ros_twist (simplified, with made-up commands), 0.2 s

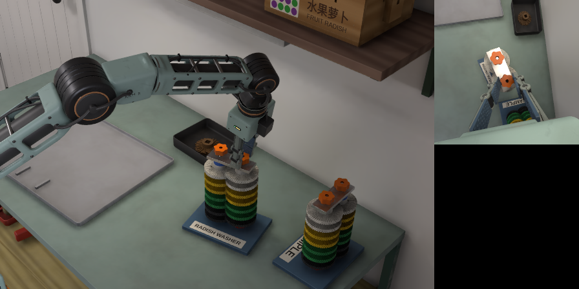R 689 -167 238, 16 27 -95, 97 11 20, 34. Base. Camera -165 -939 1116, 57 57 -59, 71 -70 0

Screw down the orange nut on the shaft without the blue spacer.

twist: {linear: {x: -0.001, y: 0.002, z: 0.002}, angular: {x: 0.00, y: 0.00, z: -0.03}}
gripper: {position: 0.031}
cmd_vel: {linear: {x: 0.000, y: 0.000}, angular: {z: 0.00}}
